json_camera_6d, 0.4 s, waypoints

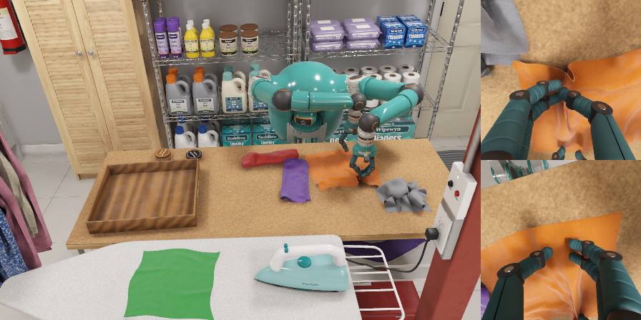R 490 -48 1857, 5 81 58, 98 7 -18, 23, tips 0 -21 145, 12 20 147, -12 20 147. L 489 51 1706, 6 81 58, -98 -6 18, 0, tips 0 4 142, 12 -7 146, -12 -6 145. Base. Camera 1102, -5 -81 -58
{"right": {"position": [0.490, -0.048, 1.857], "rotation": [0.185, -0.583, 0.791, 0.981, 0.068, -0.179], "gripper": 0.023, "thumb": [0.000, -0.021, 0.145], "index": [0.012, 0.020, 0.147], "middle": [-0.012, 0.020, 0.147]}, "left": {"position": [0.489, 0.051, 1.706], "rotation": [-0.179, 0.583, -0.793, -0.982, -0.058, 0.179], "gripper": 0.000, "thumb": [0.000, 0.004, 0.142], "index": [0.012, -0.007, 0.146], "middle": [-0.012, -0.006, 0.145]}, "base": [0.000, 0.000, 0.000]}

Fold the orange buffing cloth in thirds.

{"right": {"position": [0.491, -0.049, 1.856], "rotation": [0.185, -0.583, 0.791, 0.982, 0.068, -0.179], "gripper": 0.042, "thumb": [0.000, -0.030, 0.146], "index": [0.012, 0.029, 0.146], "middle": [-0.012, 0.029, 0.146]}, "left": {"position": [0.488, 0.047, 1.703], "rotation": [-0.180, 0.583, -0.792, -0.982, -0.058, 0.180], "gripper": 0.001, "thumb": [0.000, -0.011, 0.134], "index": [0.012, 0.009, 0.139], "middle": [-0.012, 0.009, 0.138]}, "base": [0.000, 0.000, 0.000]}
